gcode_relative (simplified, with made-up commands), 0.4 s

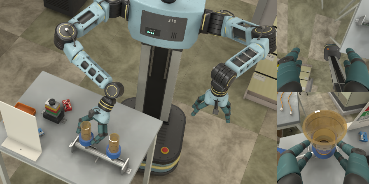R 606 -206 123, 61 -33 -72, -48 -88 0, 62, tips 18 -39 131, 19 39 131, -19 39 131, -19 -38 131. L 522 254 324, 0 0 -100, 0 -100 0, 112, tips 19 66 131, 19 -66 131, -19 -66 131, -19 66 131. Base. Camera 1599 89 1720, -62 -7 -78, -19 98 7

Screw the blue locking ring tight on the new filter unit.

T1 G91 G1 X8.1 Y-6.0 Z3.0 A-1.1 B-1.0 C40.5 S60.5
T1 M100 (thumb) 0.4 1.4 0.0
T1 M100 (index) 0.0 -1.8 0.0
T2 G91 G1 X-0.3 Y-1.3 Z0.4
